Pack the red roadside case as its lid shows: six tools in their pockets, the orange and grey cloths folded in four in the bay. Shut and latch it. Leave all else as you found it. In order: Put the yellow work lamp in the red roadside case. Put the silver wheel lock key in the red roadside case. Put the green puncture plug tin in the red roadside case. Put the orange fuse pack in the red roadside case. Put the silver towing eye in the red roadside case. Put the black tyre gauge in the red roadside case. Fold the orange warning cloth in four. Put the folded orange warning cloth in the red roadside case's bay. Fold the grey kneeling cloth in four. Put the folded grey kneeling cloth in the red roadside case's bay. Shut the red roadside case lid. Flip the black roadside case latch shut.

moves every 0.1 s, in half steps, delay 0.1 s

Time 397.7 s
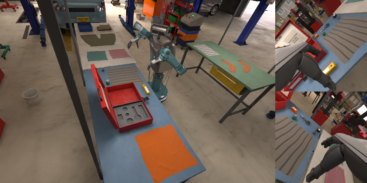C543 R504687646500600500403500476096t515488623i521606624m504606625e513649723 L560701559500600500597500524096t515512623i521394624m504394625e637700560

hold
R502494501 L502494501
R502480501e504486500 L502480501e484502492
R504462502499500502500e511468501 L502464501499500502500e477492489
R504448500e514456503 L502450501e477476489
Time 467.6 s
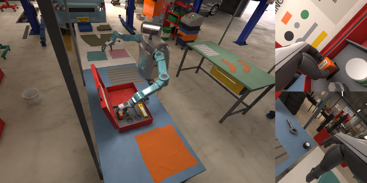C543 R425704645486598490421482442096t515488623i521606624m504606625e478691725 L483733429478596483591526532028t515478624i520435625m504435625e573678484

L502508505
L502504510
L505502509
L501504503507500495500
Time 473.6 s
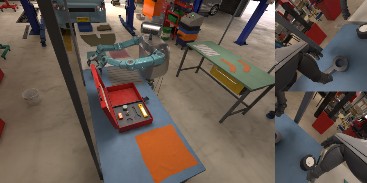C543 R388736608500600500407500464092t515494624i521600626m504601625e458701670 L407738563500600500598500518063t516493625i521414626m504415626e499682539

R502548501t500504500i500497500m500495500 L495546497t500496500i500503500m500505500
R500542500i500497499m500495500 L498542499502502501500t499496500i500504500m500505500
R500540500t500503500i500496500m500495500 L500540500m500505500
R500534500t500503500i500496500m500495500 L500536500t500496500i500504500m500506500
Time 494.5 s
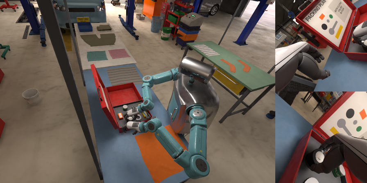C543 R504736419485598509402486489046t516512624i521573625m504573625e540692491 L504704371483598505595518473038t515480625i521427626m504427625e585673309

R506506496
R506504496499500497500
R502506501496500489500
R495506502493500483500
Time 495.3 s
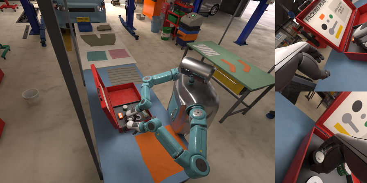C543 R504739419497600504401497490046t516512624i521573625m504573625e541695493 L504704371483598505595518473038t515480625i521427626m504427625e585673309

R499508502
R500506500
R500504500
Rt503531494m500489497
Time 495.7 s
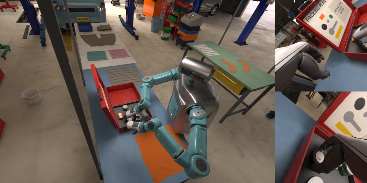C543 R504741419498600503401498490046t515512624i521573625m504573625e541695493 L504704371483598505595518473038t515480625i521427626m504427625e585673309

hold
hold
R500500500
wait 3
R500500500
hold
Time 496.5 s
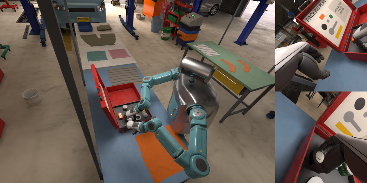C543 R504741419498600503401498489046t516512624i521573625m504573625e541695493 L504704371483598505595518473038t515480625i521427626m504427625e585673309

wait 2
Rt502524497i499485497m500492498 Lt500502500i500498500m500498500
R500502500t501508499i500495499m500497499 Lt500507500i500493500m500493500
R500504500t500499500i500501500m500501500e497492501
Rt500499500i500501500e496490500 Lt500505500
Rt500498500i500502500m500502500
R500504500t500498500i500502500m500502500
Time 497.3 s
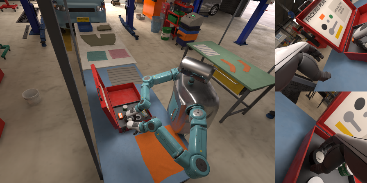C543 R504741419498600503401498490050t516510624i521575626m504574626e541694493 L504704371483598505595518473051t515486625i521420626m504420625e585673309

Rt500495500i500507500m500508500
Rt500491500i500512500m500513500
Rt499489500i500512500m500512500
Rt499490500
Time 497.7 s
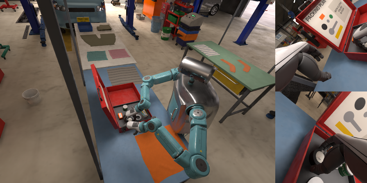C543 R503741419498600503401498490060t516507624i521582626m504582626e540694493 L504704371483598505595518473052t515487625i521420626m504420625e585673309

Ri500503500
Rt500500499
Rt500503500
Rt500505500
Ri500499500m501500500
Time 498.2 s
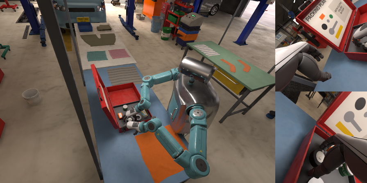C543 R504741419498600503401498490075t515499624i521590626m503589626e540694493 L504704371483598505595518473052t515487625i521420626m504420625e585673309

Rt501511501i500495500m501497499
Rt501517501i500490500m501495499
Rt501519500i500489499m500495499
Rt501500500i500504500m500503501
R498500499t500494499
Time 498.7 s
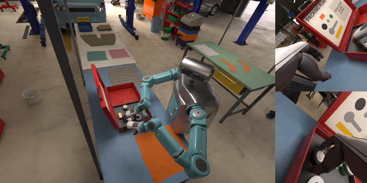C543 R504741419498600503401499489058t515510625i521581625m504585625e540694493 L504704371483598505595518473052t515487625i521420626m504420625e585673309

R498496499t500490499i500509500e496488500
R500488500t500492500e495482502
R500478500t500498500 L501504503
R500468500 L497528516498494495500
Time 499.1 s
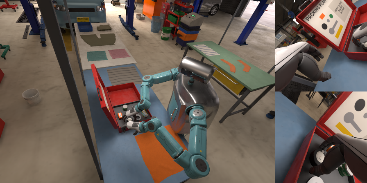C543 R504740419498600503401498490071t515503624i521589625m504589626e540692493 L504704371483598505595518473052t515487625i521420626m504420625e585673309

R500458500t500502500 L492554530499488488500
R498446504 L490572539498482486500
R500438513 L490578544498480486500
R501444543500504500500 L491574545497482487500
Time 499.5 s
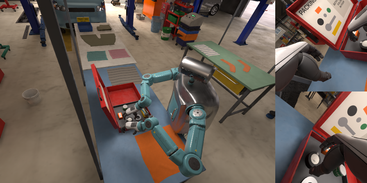C543 R504731419498600503401498490071t515504624i521589625m504589626e539688493 L503713376489599503597511480052t515487625i521420626m504420625e578677312

R502460572498508499500e492482565 L492570543497484487500
R501476594498510499500e497490583 L492558534496486489500
R502486601499510497500e504498591 L494544526497490492500
R502492604499510497500e510502592 L498526513500494496500
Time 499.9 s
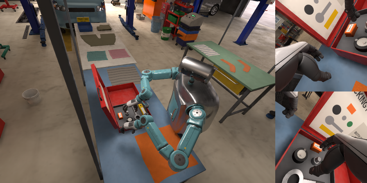C543 R504722432498600502400498494070t515504624i521589625m504589626e538684505 L501727384498600500600502491052t515487625i521420626m504420625e567684320

R503492602499510497500e517500593
R502494599499510497500e521500588
R503492593498510499500e525498581
R502494577498508499500
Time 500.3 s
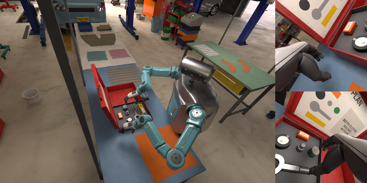C543 R505720453499600501400499501070t515504624i521589625m504589626e541685524 L501731386500600500600500494052t515487625i521420626m504420625e565686322

R500494558499506497500
R500498531501504498500
R501500512
hold
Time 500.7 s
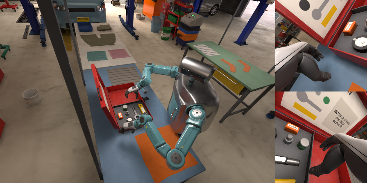C543 R506719466500600500400500506070t515504624i521589625m504589626e546684535 L501731386500600500600500494052t515487625i521420626m504420625e565686321

hold
B497501503
B488505512
B475509525
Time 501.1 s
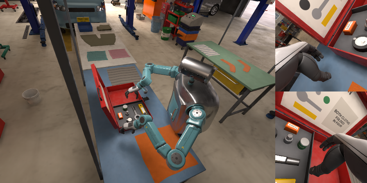C543 R506720465500600500400500505070t515504624i521589625m504589626e546684535 L502731385500600500600500495052t515487625i521420626m504420625e566686321

B463513538
B453516547
B446519554
B442520558
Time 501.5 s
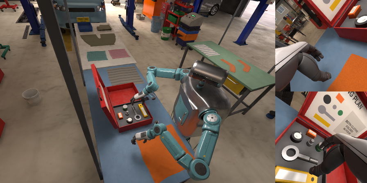C543 R522719443500600500400500493070t515504624i521589625m504589626e551684520 L527731363500600500600500507052t515487625i521420626m504420625e593686310

B442519559
B445518556
B451516550
B460514541
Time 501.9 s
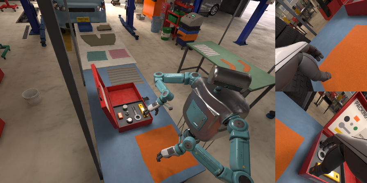C543 R548719416500600500403500476070t515504624i521589625m504589626e564684497 L568731339499600500597500524052t515487625i521420626m504420625e642686297

B470511530
B483506518
hold
hold
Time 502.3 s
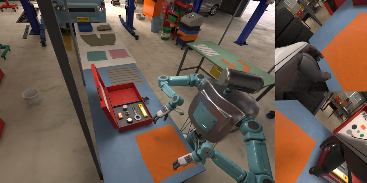C543 R562719406499600500405500468070t515504624i521589625m504589626e572684485 L588730330499600500595501532052t515487625i521420626m504420625e670686294

hold
hold
hold
hold
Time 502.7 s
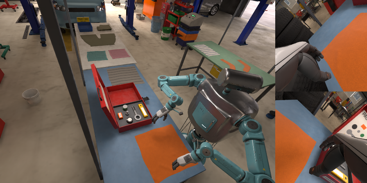C543 R561719406500600500405500468070t515504624i521589625m504589626e572684485 L586731330500600500595500532052t515487625i521420626m504420625e669686294

hold
R498528499500498500500t500505500i500495500m500496499 L504522502500498500500
R495558497500496500500m500495499 L505544503500496500500
R492576498500496500500t500505500i500495500 L505558503500494500500
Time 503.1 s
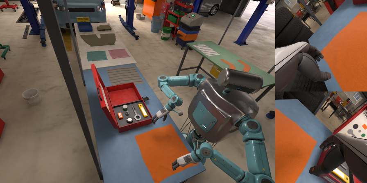C543 R561723406500600500405500467066t515506624i521587625m504588625e572685486 L587733330500600500595500533052t515487625i521420626m504420625e669687294

R492576498500496500500t500505500i500495500m500495500 L505556503500494500500
R492576498500496500500t500504500m500495500 L506552501500494500500
R493574496500494500500t500501500i500499500m499500500e511528510 L506544501500496500500
R495566497t500508500i500495500m500498500e508522506 L504536502
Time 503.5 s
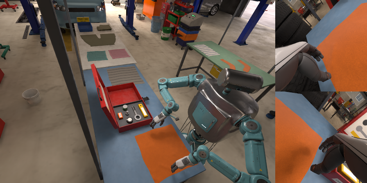C543 R559739405500600500406500465055t515511624i521581625m504582625e575693487 L588745331500600500593500536052t515487625i521420626m504420625e670692296

R496554498t500501500i500499500 L502530501500498500500
R498544499497498501500t500505500i500496500 L500528500
R498536499t500498500i500501500 L500526500
R499532502t500499500 L502526501
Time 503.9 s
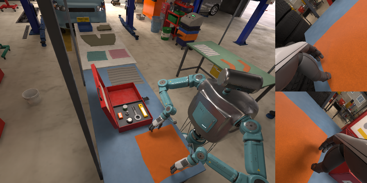C543 R558750405500600500407500462050t515515624i521579625m504581625e576698488 L588751331500600500593500537052t515487625i521420626m504420625e670695296

R500530500 L500524500
R500520500 L500514500
R500508500 L500506500
hold
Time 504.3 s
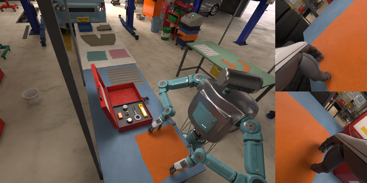C543 R558754405500600499407500462052t515513624i521580625m504580625e578701488 L588754331500600500593500538052t515487625i521420626m504420625e671697297

hold
R500504500t500505500i500495500m500495500 Lt500493500i500505500m500505500
R500506500 L500506500
Ri500495500 Li500505500
Rt500505500i500495500m500496500 Lt501495500i500506500m500505500
Ri500495500m500496500 Lt501495500i500506500m500505500
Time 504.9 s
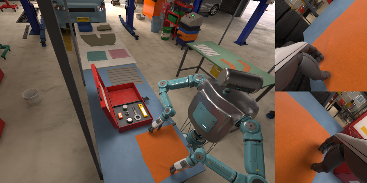C543 R558754405500600499407500462045t515516624i521576625m504576625e578701488 L588754331500600500593500537043t514482625i521424626m504424625e670697297

Rt500505500i500495500m500496500 Li500506500m500505500
Rt500505500i500495500m500496500 Lt500495500i500506500m500505500
Rt500505500i500495500m500496500 Lt500495500i500506500m500505500
Rt500505500i500495500m500496500 Lt500494500i500506500m500505500
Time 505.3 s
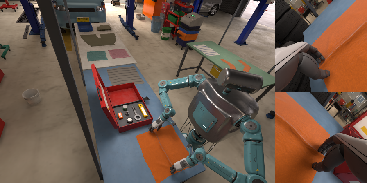C543 R558754405500600499407500462037t515518625i521570625m504571625e578701488 L588754331500600500593500537034t515479625i521430626m504430625e670697297

Rt501506500i500495500m500496500 L501508498t501494500i500506500m500505500
Ri500495500m500496501 Lt501493499i500506499m500505500
Rt501506500i500495500m500496501 Lt501493499i500506499m500505500
Rt500506500i500495500m500495500 L501508498t500493499i500506500m500505500
